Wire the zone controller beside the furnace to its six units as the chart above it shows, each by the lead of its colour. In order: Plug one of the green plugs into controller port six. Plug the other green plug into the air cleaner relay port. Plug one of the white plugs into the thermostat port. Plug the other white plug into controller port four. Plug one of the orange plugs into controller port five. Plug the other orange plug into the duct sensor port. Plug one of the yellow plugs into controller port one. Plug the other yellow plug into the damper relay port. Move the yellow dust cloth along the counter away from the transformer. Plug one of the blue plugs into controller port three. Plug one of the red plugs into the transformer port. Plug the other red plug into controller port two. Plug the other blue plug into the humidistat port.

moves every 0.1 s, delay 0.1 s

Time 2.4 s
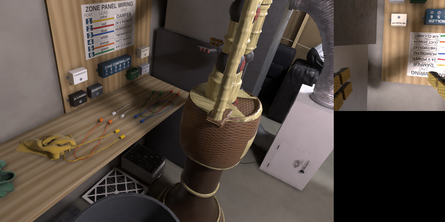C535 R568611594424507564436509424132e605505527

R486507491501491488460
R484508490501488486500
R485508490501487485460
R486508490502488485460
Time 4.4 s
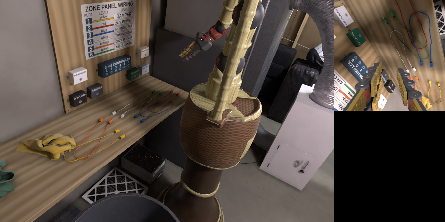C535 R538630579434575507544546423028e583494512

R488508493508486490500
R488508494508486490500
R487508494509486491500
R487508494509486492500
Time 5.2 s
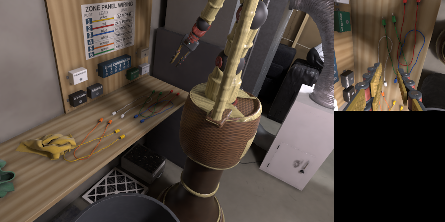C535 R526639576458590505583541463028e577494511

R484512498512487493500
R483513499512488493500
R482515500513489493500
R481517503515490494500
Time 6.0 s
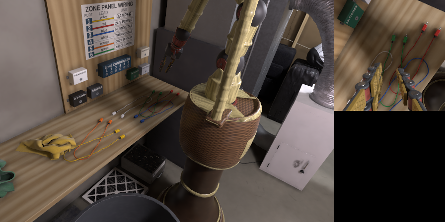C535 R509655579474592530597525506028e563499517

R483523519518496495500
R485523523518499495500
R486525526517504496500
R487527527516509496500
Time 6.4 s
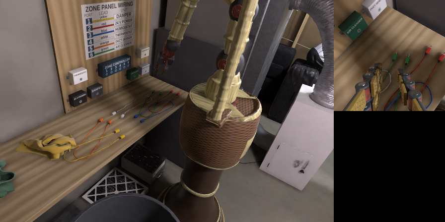C535 R502665588481584551598513515028e547508525

R488528526513513497500
R490529523511515497500
R492529521511516497500
R493530518511517497500
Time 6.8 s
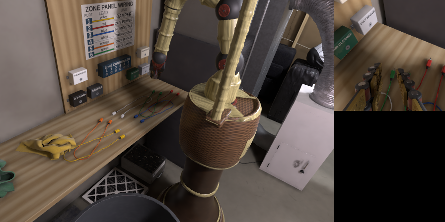C535 R497678599497574567600505498028e526523533

R495531513510517497500
R498532508509516496500
R502527504508513497500
R503521501506509498500
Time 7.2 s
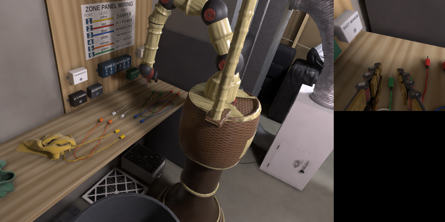C535 R494691604518563575597501476028e508543537

R504511500503505499500
hold
hold
R502499501500500500500
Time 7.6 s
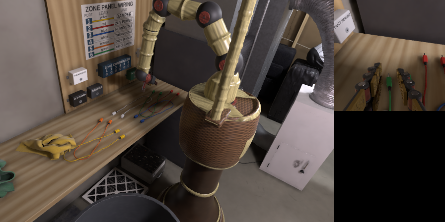C535 R495696604524560576595500470028e502552537

hold
R501500501
R501505503
R502512505
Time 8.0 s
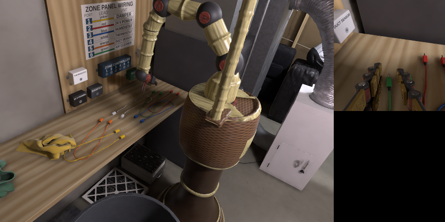C535 R495696604524560576595500470028e502552537

R503518507500499500500
R503521508500498500500
R503522508
R502522507
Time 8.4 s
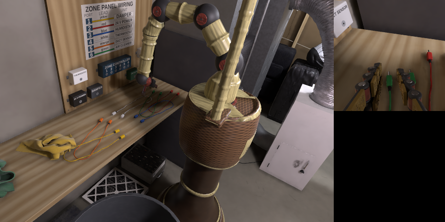C535 R495705607524560577596500471028e500559540

R502519505500499501500
R501515502
R501510500
R501506500500499500500
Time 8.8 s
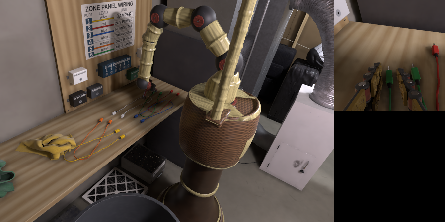C535 R496713609523560577596500471028e499567543

R502503500
R501500500
hold
R501500500499500500472
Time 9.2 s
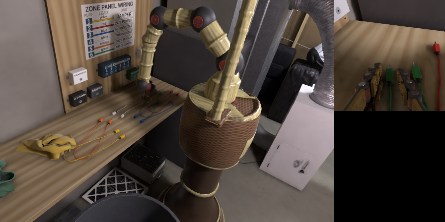C535 R496714609522559577596500472028e499569543

hold
hold
hold
hold
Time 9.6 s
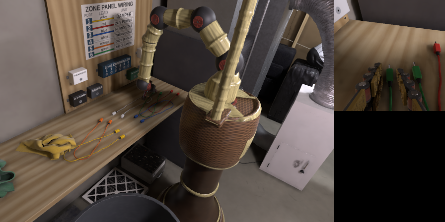C535 R495714609522560577596500472025e499569543

hold
hold
hold
hold
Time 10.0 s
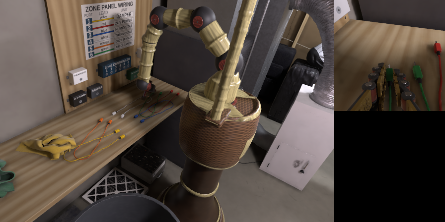C535 R495714609522560577596500472013e499569543

hold
hold
hold
R503487500500498500500
R502475500500496500500
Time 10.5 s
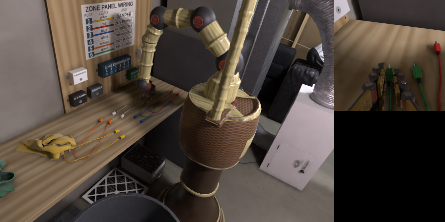C535 R495714609522560577596500472013e499569543

R501468500500491500500
R501469500500486500500
R500470501500483500500
R499470501500482500500
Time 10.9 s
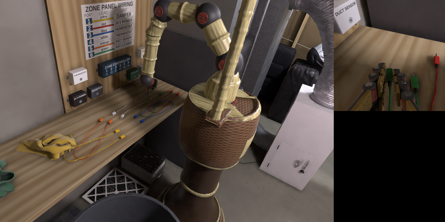C535 R496705609515560579598500482013e504558542

R498471500500482500500
R497471498500482500500
R494471497500482500500
R492472496500482500500
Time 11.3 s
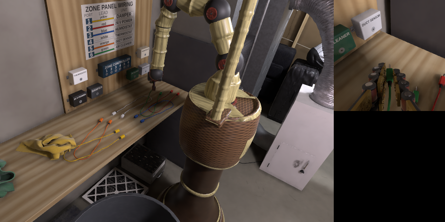C535 R494691608491560579599500511013e514545542

R489473494500482500500
R486475492500482500500
R483478491500482501500
R481480490500482501500
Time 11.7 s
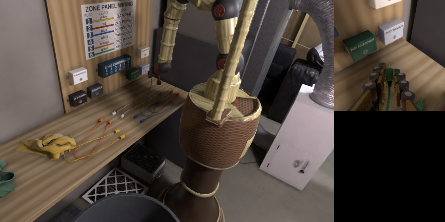C535 R490681606473560575594500534013e524535542

R478482490500482500500
R476484491500481500500
R475486494500481501500
R474488498499482501500
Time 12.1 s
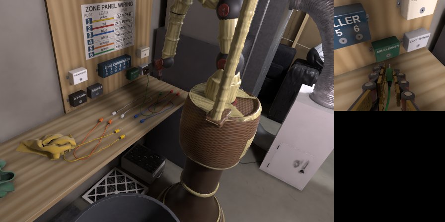C535 R480673602453560565580499559013e530529541

R473490504499482500500
R474493508500483500500
R478496510500486501500
R482498510500491501500
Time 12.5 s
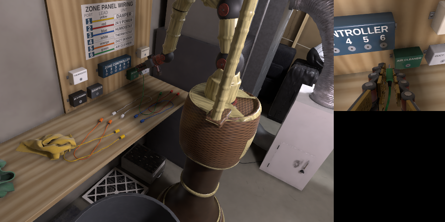C535 R469669604438560550563499578013e534527545

R490498507
R497498502500499500500
hold
hold
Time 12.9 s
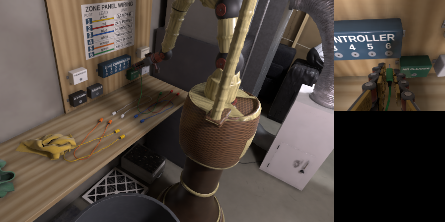C535 R464670607434560545556500583013e534529548

hold
hold
hold
R501497500
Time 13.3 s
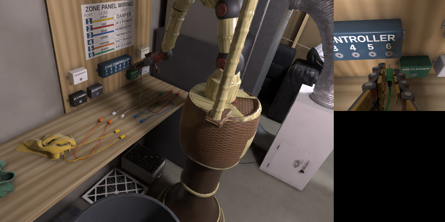C535 R464669607434560545556500583013e534529548

hold
hold
hold
hold
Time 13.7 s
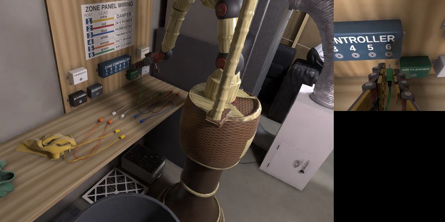C535 R464669607434560545556500583013e534528548

R497497501
R494496503
R492496504
R492496504
R492497505
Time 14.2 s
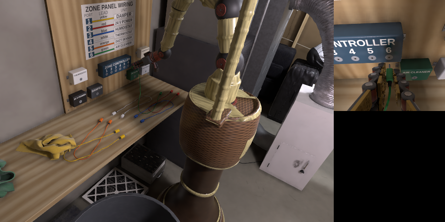C535 R461668608434560545556500583013e533528548

R493498504
R495498503
R495498503
R496498503
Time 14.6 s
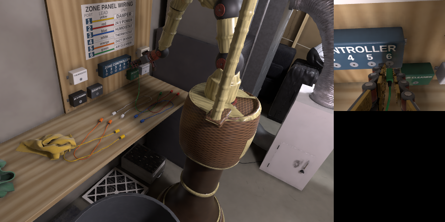C535 R458668611434560545556500583013e532529548

R496498502
hold
hold
hold
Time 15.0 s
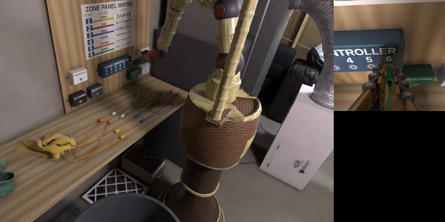C535 R457668611434561545556500583013e531529548

R496498502502500504500
R494498504504500506500
R493498504505500508500
R493498505505500508500
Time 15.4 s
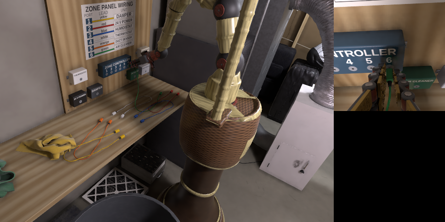C535 R456668612432557546556500583013e530531549

R491497506504500506500
R490496506
hold
R492498505
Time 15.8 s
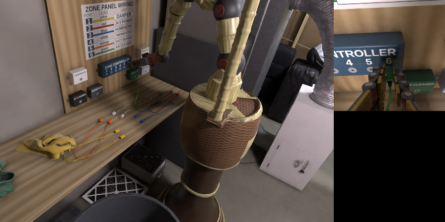C535 R456669612429551549557500582013e529535551

hold
hold
R497497502
R500497500
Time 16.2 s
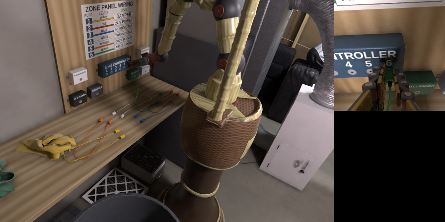C535 R455668613429551549557500582013e529535551

R501497499
R502497499
hold
hold
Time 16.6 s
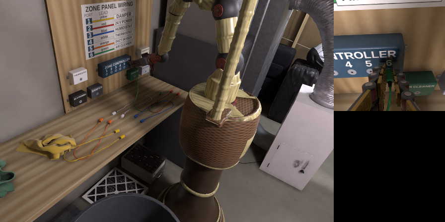C535 R455669613429550549557500582013e530535551

hold
R502497499500500501515
hold
hold
R502497499501500500500
